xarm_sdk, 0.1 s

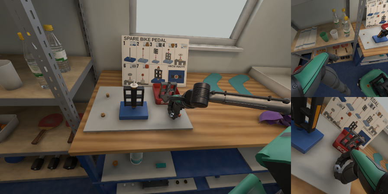R 419 -366 869, 0 1 -100, 93 -37 -1, 20, tips 15 27 124, 24 63 126, 7 61 125, -10 40 60, -21 39 54. L 401 346 1209, -31 -29 -91, -95 13 29, 96, tips 15 12 123, 21 -106 124, 4 -106 125, -13 -107 122, -28 -104 102. Base. Head -28 32. Camera 145 -42 1283, 66 -40 -63, -47 -88 7
right.set_servo_cartesian([419.0, -365.8, 868.7, -179.6, -0.5, 68.3])
right.set_gripper_position(177)
right.move_thumb(14.6, 27.2, 124.2)
right.move_index(24.2, 63.2, 125.6)
right.move_middle(6.6, 61.2, 124.9)
right.move_ring(-9.5, 39.9, 59.9)
right.move_little(-21.0, 39.1, 54.1)
left.set_servo_cartesian([401.0, 345.7, 1208.5, 162.3, -18.1, -92.0])
left.set_gripper_position(850)
left.move_thumb(15.0, 12.0, 123.1)
left.move_index(21.1, -105.7, 124.2)
left.move_middle(4.0, -106.2, 125.3)
left.move_ring(-12.5, -106.9, 121.5)
left.move_little(-28.1, -104.4, 102.2)
base.move(0.0, 0.0, 0.0)
head.move(-28.1, 31.6)

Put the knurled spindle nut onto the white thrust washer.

right.set_servo_cartesian([420.2, -363.9, 891.8, -179.6, -0.5, 69.8])
right.set_gripper_position(43)
right.move_thumb(16.5, 40.7, 121.2)
right.move_index(22.2, 55.2, 123.6)
right.move_middle(6.4, 56.7, 123.0)
right.move_ring(-9.5, 40.4, 57.6)
right.move_little(-20.8, 39.7, 52.5)
left.set_servo_cartesian([400.8, 345.8, 1208.6, 162.3, -18.1, -92.0])
base.move(0.1, 0.0, 0.0)
